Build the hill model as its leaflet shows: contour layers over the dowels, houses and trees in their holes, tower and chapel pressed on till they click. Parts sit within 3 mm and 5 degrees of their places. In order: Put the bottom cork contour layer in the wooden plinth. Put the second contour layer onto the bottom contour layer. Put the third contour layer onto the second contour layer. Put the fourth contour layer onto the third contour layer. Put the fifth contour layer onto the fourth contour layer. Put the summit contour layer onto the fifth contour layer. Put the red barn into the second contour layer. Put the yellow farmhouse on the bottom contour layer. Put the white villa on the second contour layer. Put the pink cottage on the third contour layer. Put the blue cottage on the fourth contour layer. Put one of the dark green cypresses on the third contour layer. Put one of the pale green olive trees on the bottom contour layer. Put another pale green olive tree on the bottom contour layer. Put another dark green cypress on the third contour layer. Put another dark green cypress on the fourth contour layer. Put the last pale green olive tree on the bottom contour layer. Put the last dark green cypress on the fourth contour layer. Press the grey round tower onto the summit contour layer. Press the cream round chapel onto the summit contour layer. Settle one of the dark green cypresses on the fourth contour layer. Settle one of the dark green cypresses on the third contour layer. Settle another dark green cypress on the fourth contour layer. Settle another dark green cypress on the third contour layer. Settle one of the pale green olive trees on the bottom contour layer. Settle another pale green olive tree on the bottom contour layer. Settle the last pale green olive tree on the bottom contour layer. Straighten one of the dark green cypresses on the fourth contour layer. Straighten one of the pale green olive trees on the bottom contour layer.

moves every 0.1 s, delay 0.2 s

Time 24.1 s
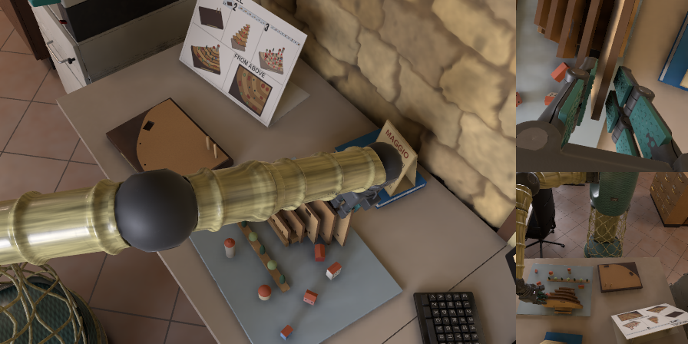C554 R552763414486596522585500553022e467656343

R500499501499500499478
hold
R499499501500500500500
hold
R499498500
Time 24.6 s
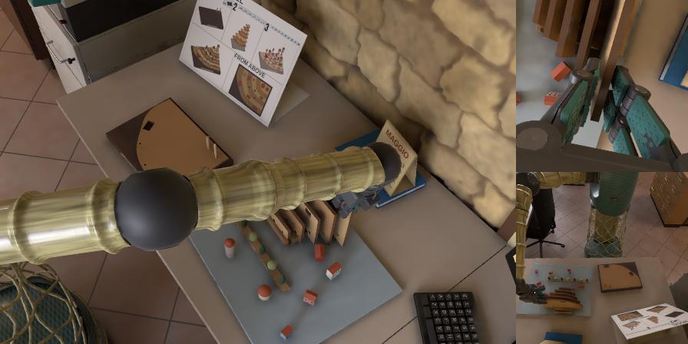C554 R552763415486597522585500553008e467656343

R500495500
R500490500
R499484500
R499480500
R499480500
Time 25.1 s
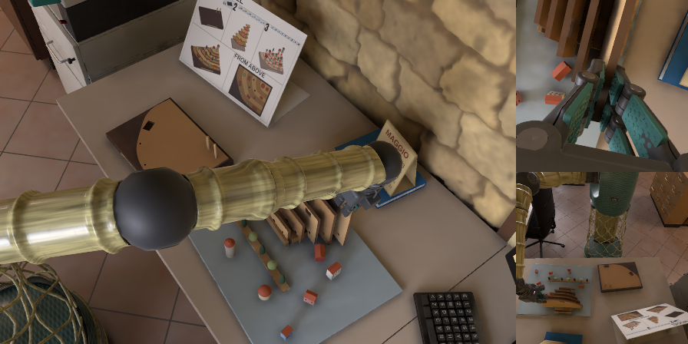C554 R552760414486597522585500553008e467654343

R499483501
R500490501
hold
hold
R499499500
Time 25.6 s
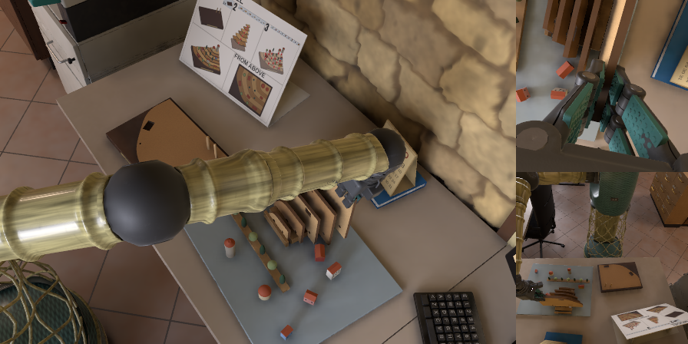C554 R552752415486597522585500553008e465650342

R499497500
R499491500
R498484501501500500500
R493477503503500499500
R487473505506500497500
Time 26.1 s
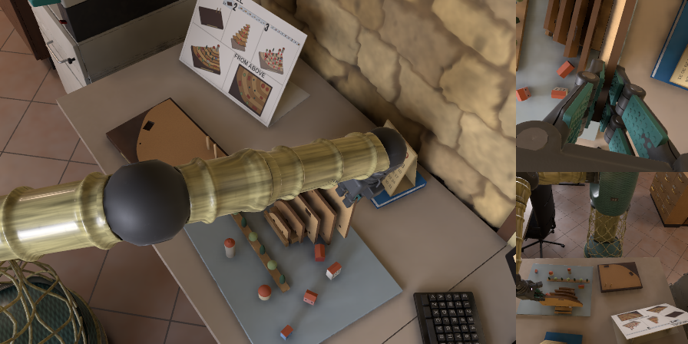C554 R552749415486597522585500553008e465648341

R479474508509499495500
R472476511511498493500
R466480513513498491500
R462484514514498490500
R460486515514497490500
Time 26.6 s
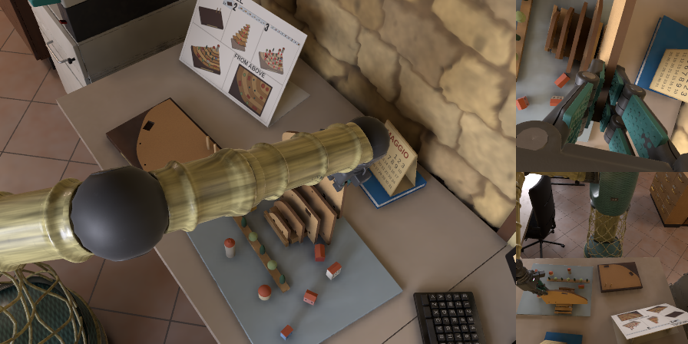C554 R541737419496593536583483553008e458634324

R459486515514497490500
R459488516514497490500
R458491517514496489500
R458496516512496488500
R458501516511497488500
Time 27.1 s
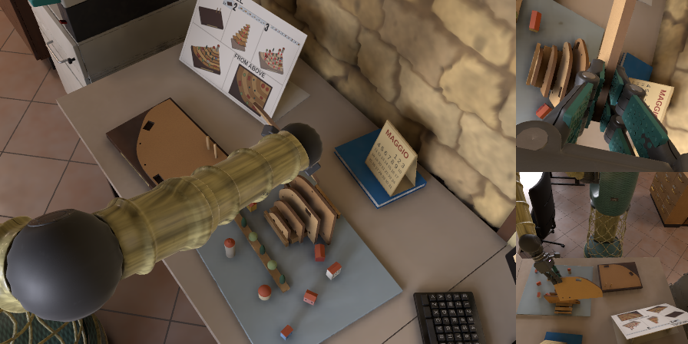C554 R519730427511580559574454548008e450628304

R458509516510497488500
R459515516509497488500
R459521516509498487500
R460524516508500487500
R460524516507501487500
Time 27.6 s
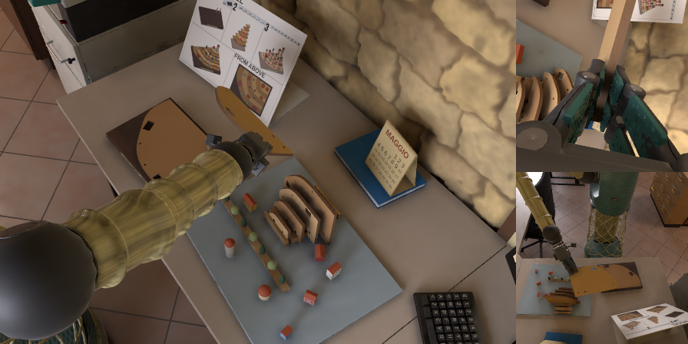C554 R494736435526560576556427538008e447621307

R460525515507501486500e509497555
R460526514507502486500e514511552
R461526514507503485500e519522551
R461526515508503485500e522534552
R460526515508504486500e523545551
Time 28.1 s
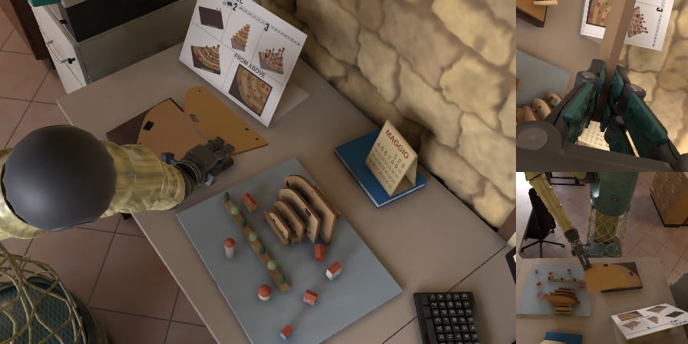C554 R474748442541542581538411526008e453622337

R461526515508504486500e523554548
R462525514508503486500e520561547
R465525513508502488500e516561543
R469524512508502490500e512559538
R477523510506501492500e507549531
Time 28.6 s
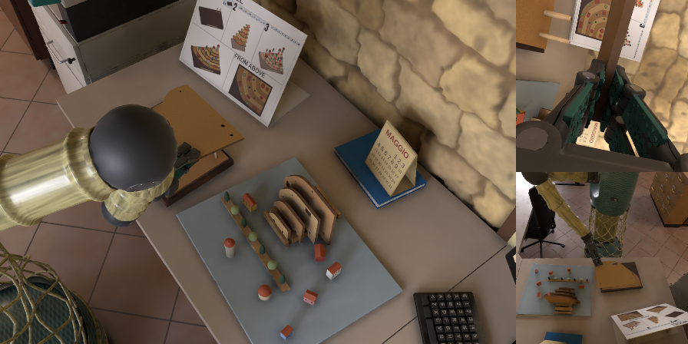C554 R452762449555517582514402511008e463650364

R485522506504499494500e504539521
R492518504e502527512
R497515502501500499500e501519508
R499511501e501512504
R499507500e500508503
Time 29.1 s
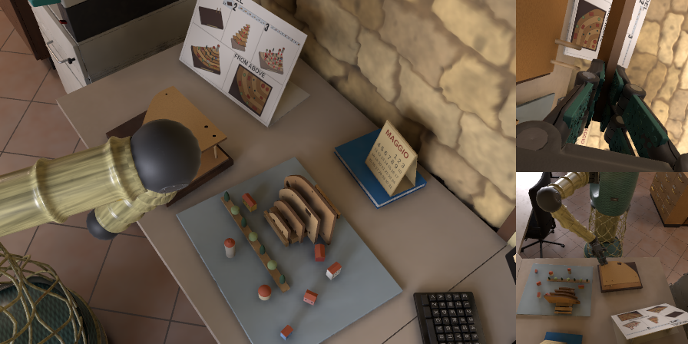C554 R443775453556504582504400503008e465669375

R500504500e501505499
Re501502498
hold
hold
R500501500501500499500
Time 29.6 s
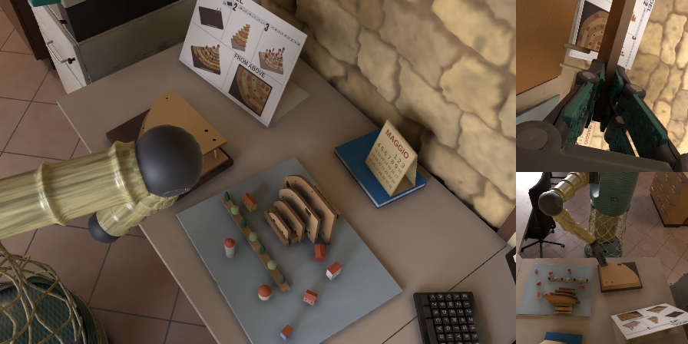C554 R443777453556504582504400503008e465671375

R500503500
R500504500
R500505500501500499500
R499506500
R499506500501500500500
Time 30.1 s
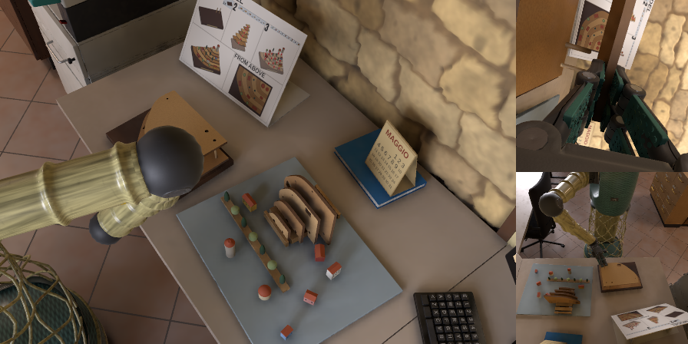C554 R443778453556503582503400502008e465673376

R500505500
R500505500
R500506500
R500506500
R499505500
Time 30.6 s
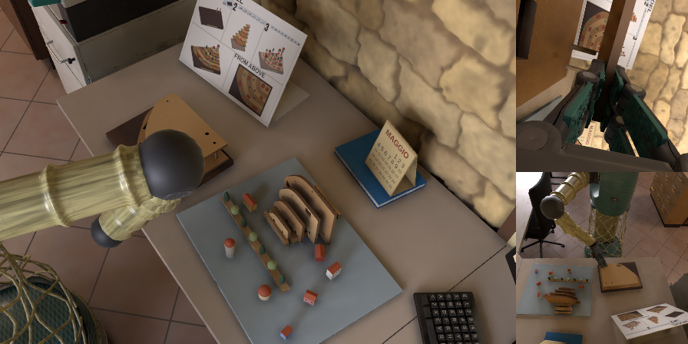C554 R443782453556502582502400501008e465677377

R499503500
hold
hold
hold
R500504501500500501500
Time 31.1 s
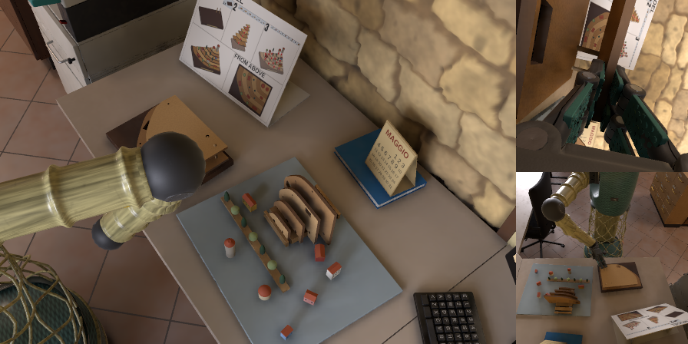C554 R443784453557502582502400501008e465678378

R500508501499500501500
R500511500498500502500
R500513500498500502500e501506500
R500511500499500502500e501507499
R500509500499500502500e501504499
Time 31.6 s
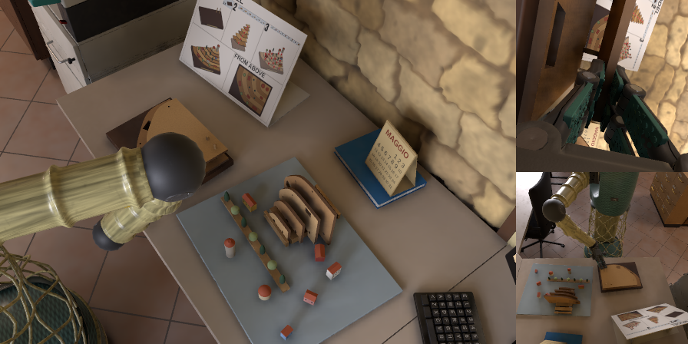C554 R443787453557505582505400503008e465681379

Re500503499
R500501501
hold
hold
R500500500500500500510
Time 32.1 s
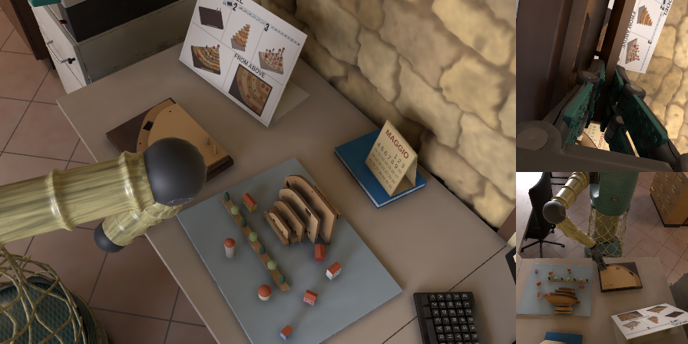C554 R443791453557507582506400505008e466683378

R500500500500500500504
hold
hold
hold
hold
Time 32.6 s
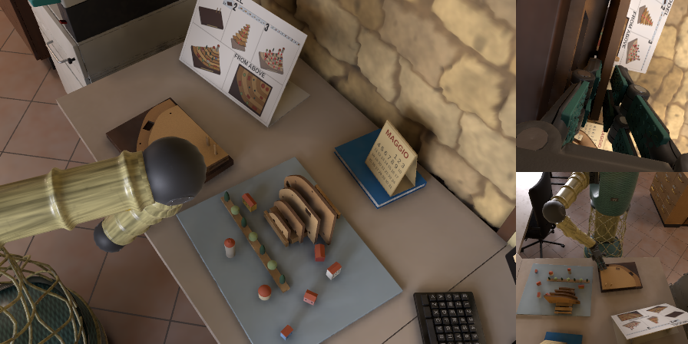C554 R443791453557508582506400505012e466682378

R497499499
R494499496
R489500492
R486500488
R486500488
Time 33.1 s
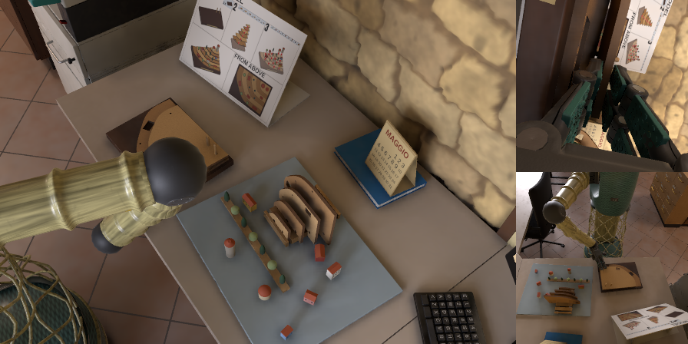C554 R440791450557508582507400505012e466683379

R488500491
R492500494e501504498
Re501503497
hold
hold
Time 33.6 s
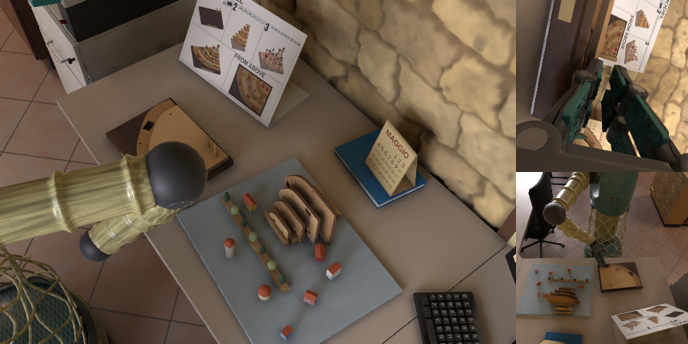C554 R436791446557508582506400505012e466685378

hold
R499494500500500500510
R500487499
R506480497499500502500
R513475495497500505500e502460480
R522473493495500508500e500448472
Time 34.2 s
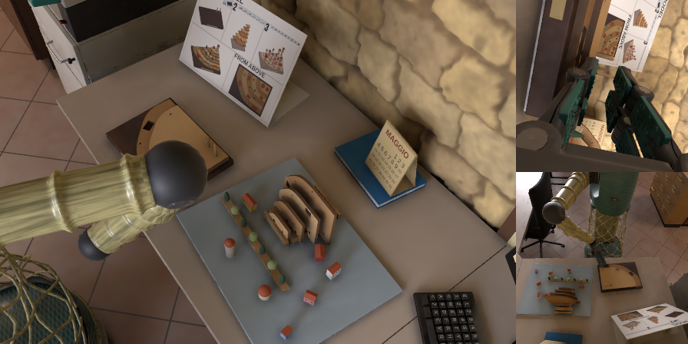C554 R436787446556508582507400505022e466679376

R530472491493500510500e496440465
R537475489492500512500
R541480487491501514500
R543484487490501515500e484441462
R544487487490501516500e482447463
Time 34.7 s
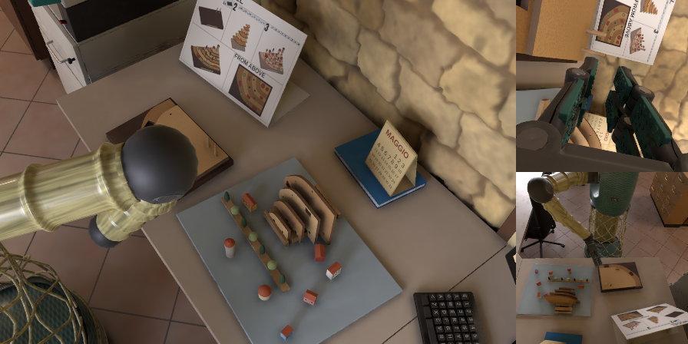C554 R452773441553527580525404516022e463647357

R545489486490501516500e481454468
R545489486489501515500e482462471
R544490487489500515500e484470472
R544490487490500516500e487478473
R544490486490501515500e491487474
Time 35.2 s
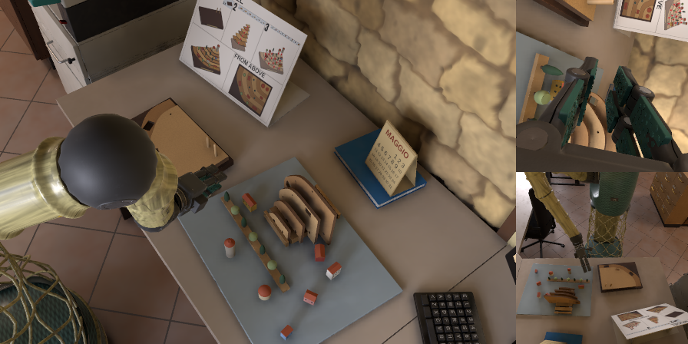C554 R479766434541558570552422534022e455625338

R544490486489501515500
R543491486489501516500
R544490487490501515500
R543491487490500515500
R543491486490500515500
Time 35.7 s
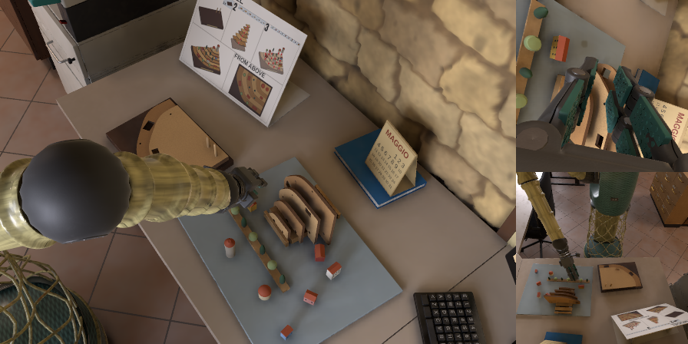C554 R502761427524578558571445545022e453625324

R544490486490501515500
R543490487490501515500
R542490488490501515500
R540492488491500514500
R535495490492500512500
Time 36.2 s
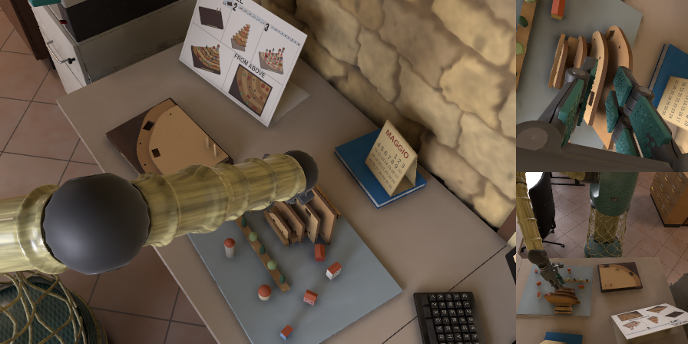C554 R529756419497592539583481552022e459635327

R527499492493500509500
R517502495495500506500
R509503497497501503500
R504502499
R501501500
